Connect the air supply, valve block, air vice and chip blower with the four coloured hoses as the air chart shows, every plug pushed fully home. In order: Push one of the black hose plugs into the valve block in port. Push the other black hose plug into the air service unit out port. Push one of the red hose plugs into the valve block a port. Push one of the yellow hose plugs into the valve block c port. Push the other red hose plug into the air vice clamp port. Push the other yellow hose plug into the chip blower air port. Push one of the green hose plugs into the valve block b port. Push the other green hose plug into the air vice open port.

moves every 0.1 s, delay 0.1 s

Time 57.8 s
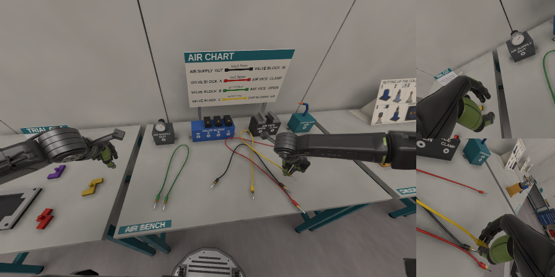C545 R592633334506598481586505552008t515535625i524558625m507558626r490543556l478542551e617550283 L413609328500600500546500411027t515474624i523432625m506432625r490460566l479461560e369557251

R544499524501485500500t504530487
R541500529501485500500e511509486
R538502531501485500500e508514490
R537506531501484500500
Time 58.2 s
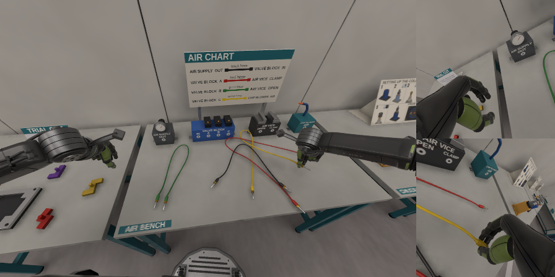C545 R610634347510598483571505570008t515535625i524558625m507558626r490543556l478542551e622553276 L412609328500600500546500411027t515474624i523432625m506432625r490460566l479461560e369557251

R534513529503484502500
R530522527505485505500
R525529522506487507500
R518532516506489507500
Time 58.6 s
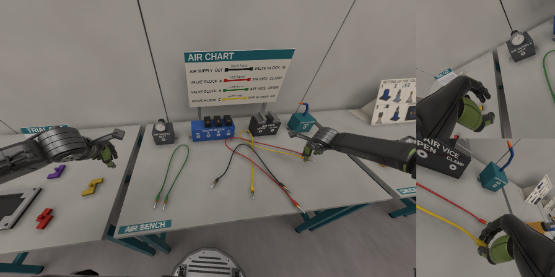C545 R624643359507599490553505585008t515535625i524558625m507558626r490543556l478542551e622558276 L412609328500600500546500411027t515474624i523432625m506432625r490460566l479461560e369557251

R512530509506493507500
R505525504505497507500
R500518501504500505500
R499513500
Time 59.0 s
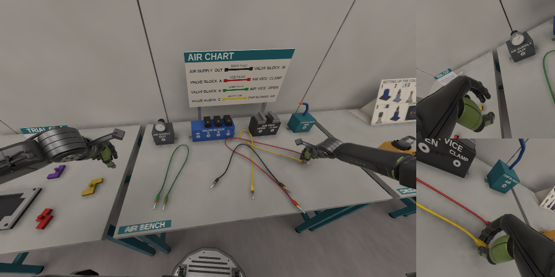C545 R627655361499600496547504588008t515535625i524558625m507558626r490543556l478542551e621565276 L412609328500600500546500411027t515474624i523432625m506432625r490460566l479461560e368557251

R499507499501500501500
R499502499
R499501499
Rt505530487m498484492
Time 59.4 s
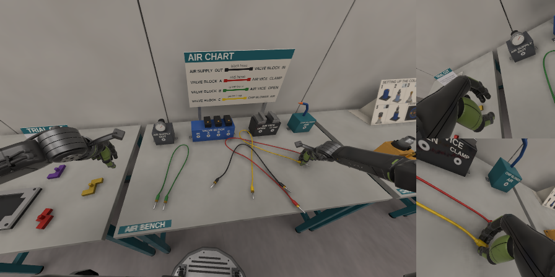C545 R627656362498600497547504588008t515535625i524558625m507558626r490543556l478542551e621566277 L412609328500600500546500411027t515474624i523432625m506432625r490460566l479461560e369557251

hold
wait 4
Rt503522492i498491497m499489495
Rt501507498i499497499m500497498
Rt500499500i500501500m500501500
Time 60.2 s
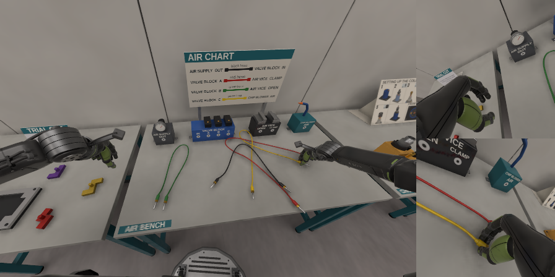C545 R627656362498600497547503588009t516535625i524559625m506558626r490543556l478542551e621566277 L413609328500600500546500411027t515474624i523432625m506432625r490460566l479461560e369557251

Rt500497500i500503500m500503500
Rt500495500i500506500m500506500
Rt500491499i500512500m500511500r500499502l500499501
Rt500491499i500513500m500512500r500498506l501498505
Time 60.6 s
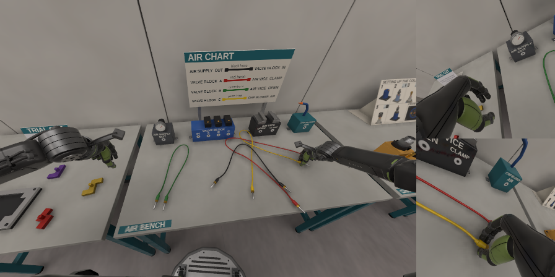C545 R627656362498600497547503588016t515530625i524562625m506561625r490543556l478542551e621566277 L413609328500600500546500411027t515474624i523432625m506432625r490460566l479461560e369557251

Rt500495499i500512500m500510500r500498505l500498504
Rt500499500i500508500m500506500l501498504
Rt500502500r500498503l501498503
Ri500502501r500498503
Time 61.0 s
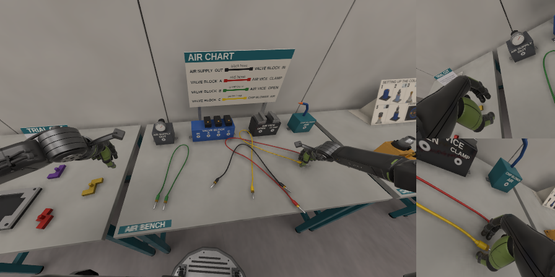C545 R627656362498600497547503588034t515524624i524574624m506572625r490541561l479539556e621566277 L413609328500600500546500411027t515474624i523432625m506432625r490460566l479461560e369557251

Rm500500501r500499503l500500502
Ri500500501m500499501
Ri500500501m500496500r500501501
Ri500499501m500496500r500501501l500501501
Ri500499500m500496500r500501501
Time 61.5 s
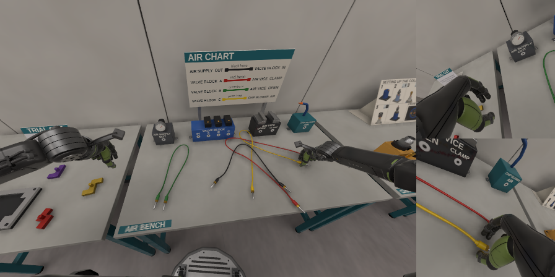C545 R627656362498600497547503588032t515525624i524573626m506570625r490540565l479538558e621566277 L413609328500600500546500411027t515474624i523432625m506432625r490460566l479461560e369557251

R500501498i500498500m500498500l500500501
Rl500500501
Ri500497500
hold
Ri500497500
R500500497i500497500
R500499497
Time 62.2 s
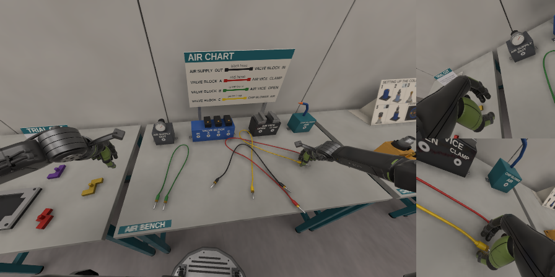C545 R627656362498600497547503588029t515525624i524570626m506568625r490540566l478539560e621566277 L413609328500600500546500411027t515474624i523432625m506432625r490460566l479461560e369557251

R500496498
R499490499
R499480500i500499499
R496473497500499500500i500499500
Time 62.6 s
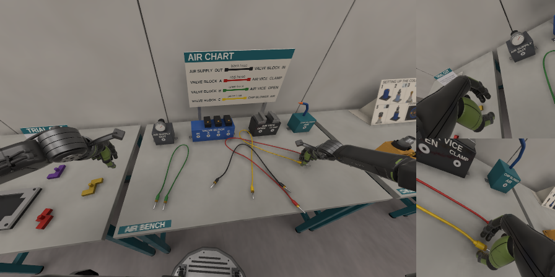C545 R627652362498600497547504588028t515525624i524568626m506568625r490540566l478539560e622564275 L412609328500600500546500411027t515474624i523432625m506432625r490460566l479461560e369557251

R483473490500494500500
R469477483500489500500
R461482479499486500500
R458486477499484501500e508491486
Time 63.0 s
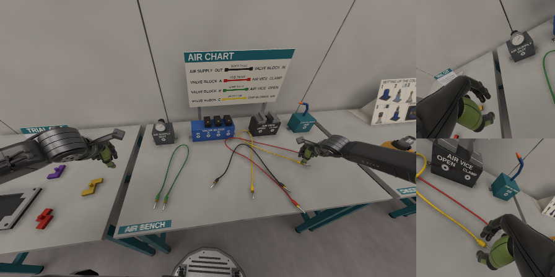C545 R615642356499600497534504594027t515526624i524568626m506568625r490540566l478539560e627559268 L412609328500600500546500411027t515474624i523432625m506432625r490460566l479461560e369557251

R456488477500484501500e507493487
R457489477500484500500e506496489
R456490476499484500500e503496490
R456492476499484501500e501497495
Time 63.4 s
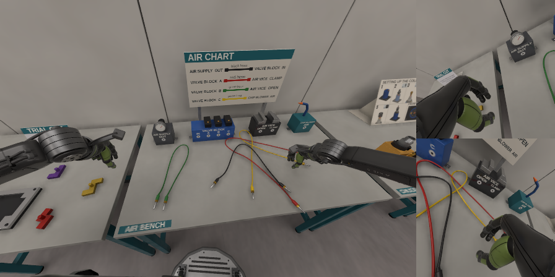C545 R596638346500600496510504599027t515526624i524568626m506568625r490540566l478539560e630557262 L412609328500600500546500411027t515474624i523432625m506432625r490460566l479461560e369557251

R456494475500484501500e501498497
R455496475500484501500
R455497476500484501500
R456499477499484500500
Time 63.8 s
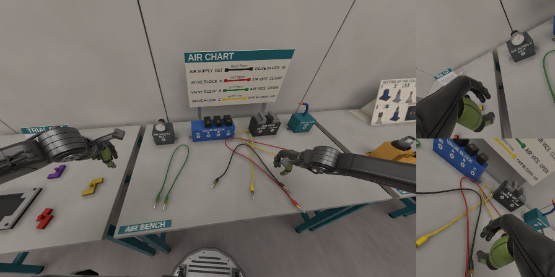C545 R576636335500600497485503599027t515526624i524568626m506568625r490540566l478539560e630556262 L413609328500600500546500411027t515474624i523432625m506432625r490460566l479461560e369557251

R456501476499485500500
R456502476500485501500
R456503476500484501500
R461503478500486501500e491500519
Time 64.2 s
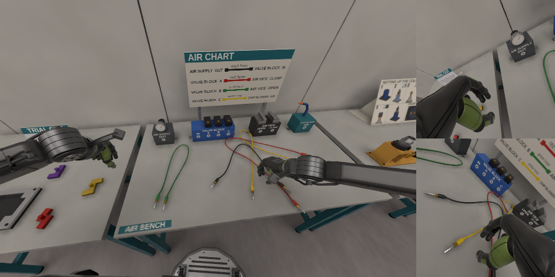C545 R557637325501600496462504592027t515526624i524568626m506568625r490540566l478539560e627558268 L413609328500600500546500411027t515474624i523432625m506432625r490460566l479461560e369557251

R478501487500492500500e493500512
R493499495e498500504
hold
R501500499500500501500
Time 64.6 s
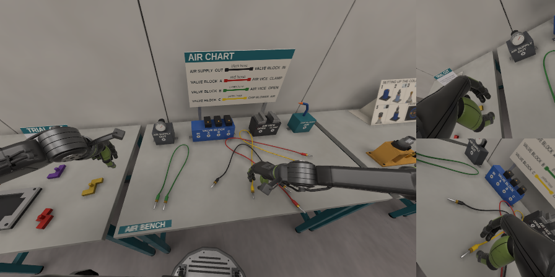C545 R551637321502600496455504589027t515526624i524568626m506568625r490540566l478539560e625558271 L413609328500600500546500411027t515474624i523432625m506432625r490460566l479461560e369557251

hold
hold
B500500501
B502500510
B504500524
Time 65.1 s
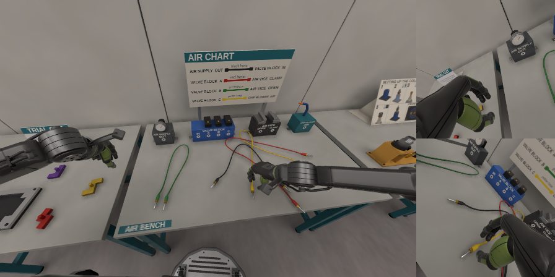C545 R551638321501600496455504589027t515526624i524568626m506568625r490540566l478539560e625558272 L413609328500600500546500411027t515474624i523432625m506432625r490460566l479461560e369557251

B507500539
B510501551
B511501562
R500499500 B512501567
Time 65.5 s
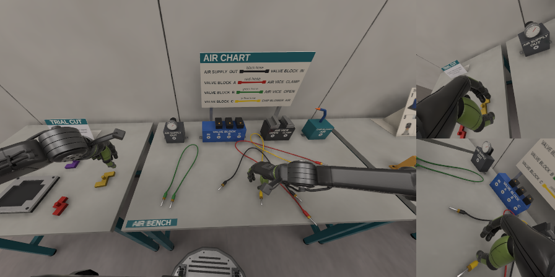C545 R551638322501600496455504589027t515526624i524568626m506568625r490540566l478539560e624558275 L412609328500600500546500411027t515474624i523432625m506432625r490460566l479461560e368557249

B513501569
B512501566
B510501559
B509501549
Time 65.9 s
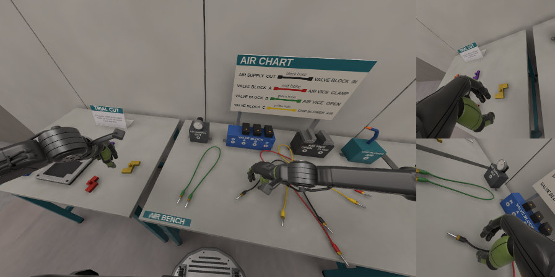C545 R551638321501600496455504589027t515526624i524568626m506568625r490540566l478539560e624558274 L413609328500600500546500411027t515474624i523432625m506432625r490460566l479461560e368557248

B507500536
B504500521
hold
hold
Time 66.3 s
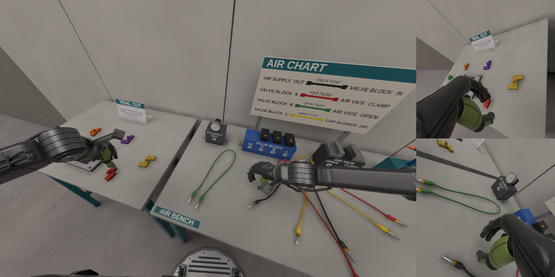C545 R551637321501600496455504589027t515526624i524568626m506568625r490540566l478539560e626558271 L413609328500600500546500411027t515474624i523432625m506432625r490460566l479461560e369557251

hold
hold
hold
hold
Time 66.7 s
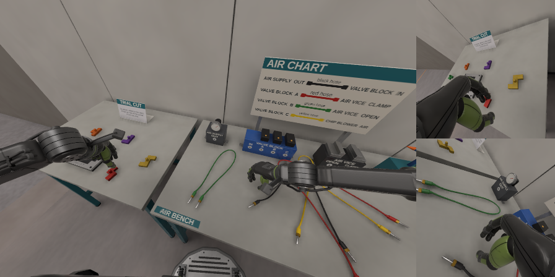C545 R551637321501600496455504589027t515526624i524568626m506568625r490540566l478539560e625558271 L413609328500600500546500411027t515474624i523432625m506432625r490460566l479461560e369557252

hold
hold
R502511488
R504523477500499500500
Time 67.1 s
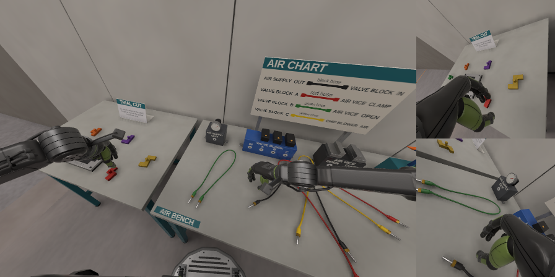C545 R551638321501600497455504589027t515526624i524568626m506568625r490540566l478539560e626559270 L413609328500600500546500411027t515474624i523432625m506432625r490460566l479461560e369557251

R505527474e505522486
R505527476501499500500e505521486
R503525483e502517492
R502522491e499518495
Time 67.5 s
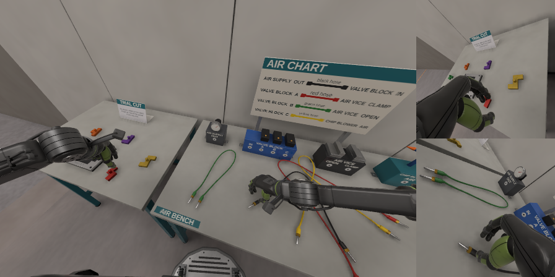C545 R553651311502600497454504589027t515526624i524568626m506568625r490540566l478539560e628568265 L412609328500600500546500411027t515474624i523432625m506432625r490460566l479461560e369557251

R501516497e498514498
R500511499e499509499
Re500504499
hold
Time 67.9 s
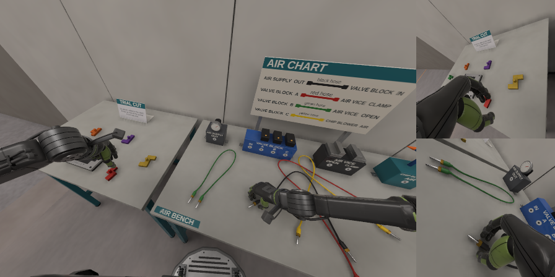C545 R553657310501600497454503589027t515526624i523566625m506568625r490540566l478539560e627572265 L413609328500600500546500411027t515474624i523432625m506432625r490460566l479461560e369557251

R501501498i500502500
hold
Rt500504500i500496500m500495500
R501501499i501496500
R501502499t500504500
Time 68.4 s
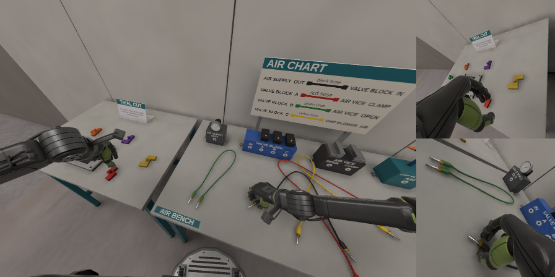C545 R553657310501600497454503588024t515527624i523566625m506565625r490540566l478539560e627572264 L413609328500600500546500411027t515474624i523432625m506432625r490460566l479461560e369557252

Rt500504500i500495500m500495500
R501501497t500504500m500495500
Ri500495500m500495500
Rt500504500i500495500m500495500
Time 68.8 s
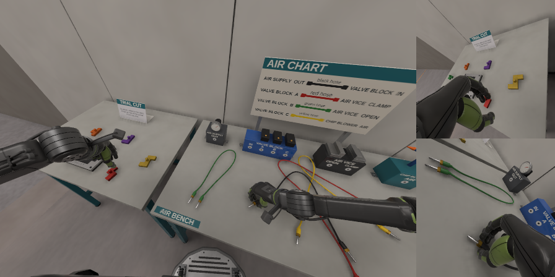C545 R553657310501600498454503588014t515532624i524561625m506560625r490540566l478539560e627572264 L413609328500600500546500411027t515474624i523432625m506432625r490460566l479461560e369557252

Rt500499500i500495500m500500499
Rm500501500
R501501498t501511497i499496498m500495498r500500499l500500499
Rt502523492i498492496m499489496r500500497l501500497
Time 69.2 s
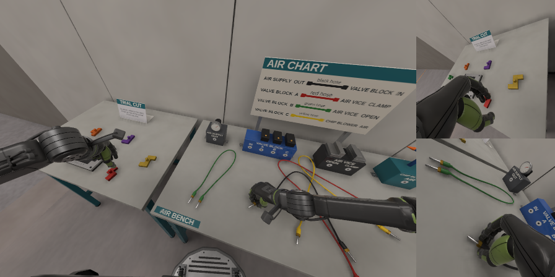C545 R553657310501600497454503589013t515531625i524558626m506559625r490540566l478539560e627572264 L413609328500600500546500411027t515474624i523432625m506432625r490460566l479461560e369557251

Rt503530488i497488495m499486494
R501500499r500500497l501501497
Rt503527489i498487495m499487493r500500497l501501497
hold
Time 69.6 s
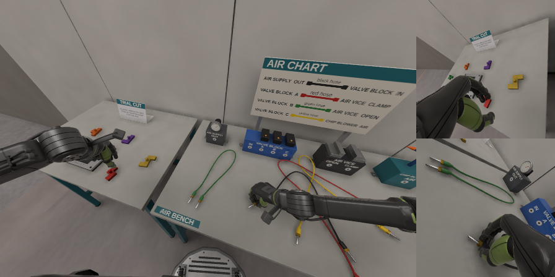C545 R553657310501600497454503588008t515534624i523558625m507557625r490540562l479539556e627572265 L413609328500600500546500411027t515474624i523432625m506432625r490460566l479461560e369557252

R501499499r500500497l500500498
R501495499499500500500r500500497l500500498
R501490499498500502500
R502484500496501508500r499501498l500501498
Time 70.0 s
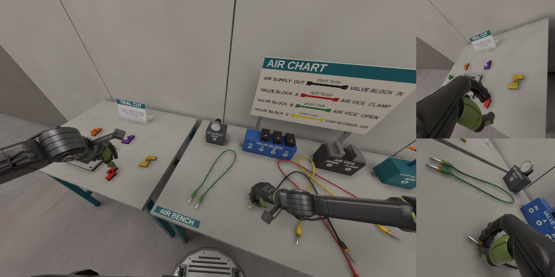C545 R553656309501600496454504588008t515534624i524557625m506557625r491540559l479540553e628571264 L413609328500600500546500411027t515474624i523432625m506432625r490460566l479461560e369557251

R503481500493501514500
R503479501492502516500
R502477503493505515500r500501499l500501499
R501476503495510513500
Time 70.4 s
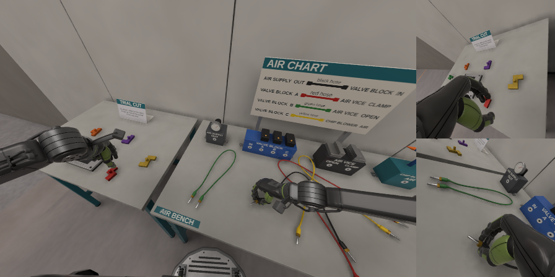C545 R553647310481597486455504589008t515534624i524557625m506557625r490541557l479541552e631564258 L413609328500600500546500411027t515474624i523432625m506432625r490460566l479461560e369557251

R501475504496514510500
R500475503496516509500r500501499
R500475503497516509500
R500476503497516509500
